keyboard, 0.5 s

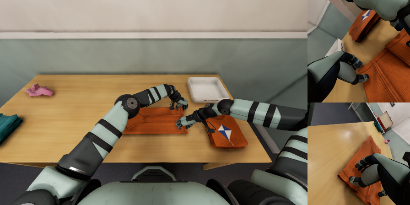R 181 595 264, -1 100 1, -100 -1 0, 30, tips 13 18 104, 17 60 105, 3 61 105, -11 61 102. L 189 596 404, 0 100 0, -100 0 -9, 30, tips 13 -18 105, 17 -60 105, 3 -61 105, -10 -61 102. Base. Head 0 52. Camera 634, 0 79 61, 100 0 0

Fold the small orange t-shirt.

R> f15 s3 q1 L> a3 f16 s1 x1
